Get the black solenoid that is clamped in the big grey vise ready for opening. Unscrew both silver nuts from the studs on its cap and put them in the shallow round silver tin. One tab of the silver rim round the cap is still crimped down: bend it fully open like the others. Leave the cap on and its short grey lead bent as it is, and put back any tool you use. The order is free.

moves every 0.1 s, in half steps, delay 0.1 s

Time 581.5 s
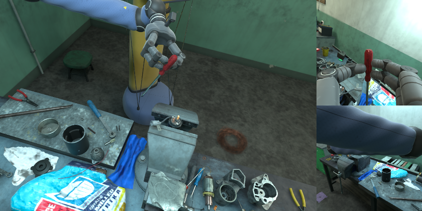C550 R521590368515522404408468478010t500481659i515514660m485514661e393572449

R524490505494508496500e566624510
R514494502494510496500e565638530
R512494502494510496500e571640542
R516492505494510496500e576638548
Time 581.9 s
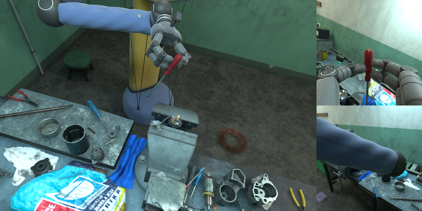C550 R524590369512520403406471483010t500481659i515514660m485514661e407597450

R510492504496510496500e584634557
R508496502496512494500e590626561
R512496502494512494500e598612557
R516494503492514494500e602596551
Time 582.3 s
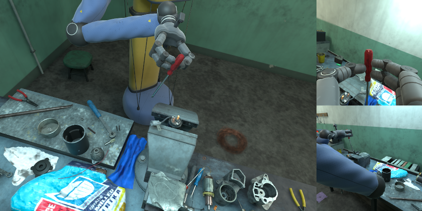C550 R527589369507518402404476489010t500481659i515514660m485514661e425625462

R518494505492514492500e603582547
R518492505494512492500e595568543
R518492505494514492500e597560541
R522492505492516490500e611554542
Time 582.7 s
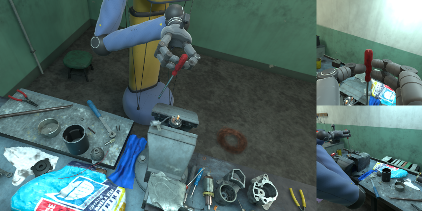C550 R530589369500515401402482497010t500481659i515514660m485514661e448644472

R528492505492518488500e617550542
R530494505492518486500e617540542
R530496505491520484500e615534546
R530502505487522484500e608530552
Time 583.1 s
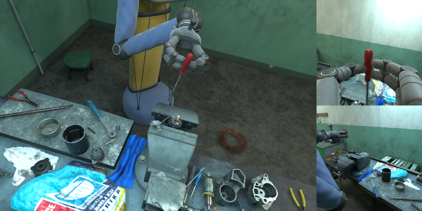C550 R535588369489512401401492510010t500481659i515514660m485514661e474655482

R522518505482516491500e554528560
R516534505480508499500e494526566
R506534504482502501500e470520557
R502524504486498502500e471514541
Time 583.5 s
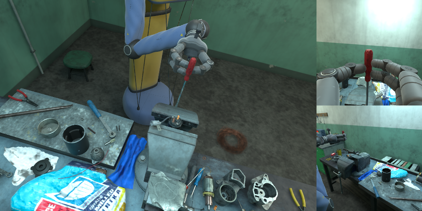C550 R539594369480501402402500520010t500481659i515513660m485514661e488661495

R502512504492498502500
hold
hold
hold
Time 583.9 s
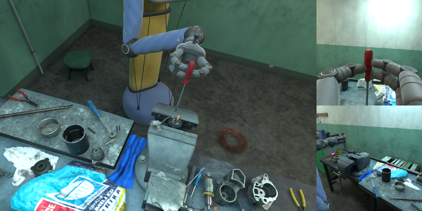C550 R540596369480497402402500520010t500481659i515513660m485514661e485664501

hold
hold
hold
hold
hold
